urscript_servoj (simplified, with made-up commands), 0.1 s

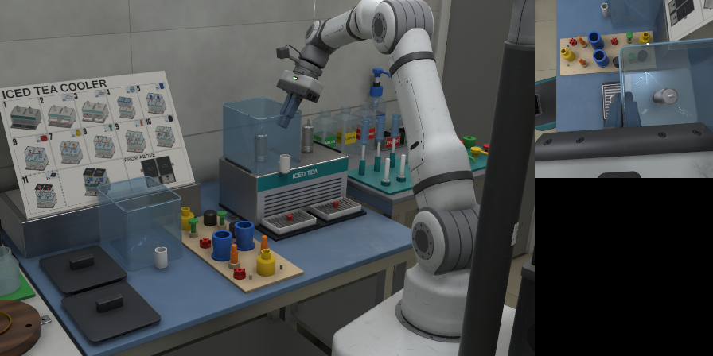R joints 27 30 77 29 83 -114, 613 -166 265, 10 49 -87, 98 -18 1, 3. Torso joints 387. Camera -405 960 691, 64 -68 -35, -72 -69 2
servoj([0.4786, 0.5258, 1.3500, 0.5051, 1.4437, -1.9824])
rq_move(249)
set_torso([0.387])

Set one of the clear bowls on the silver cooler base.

servoj([0.4800, 0.5224, 1.3551, 0.5073, 1.4382, -1.9878])
rq_move(223)
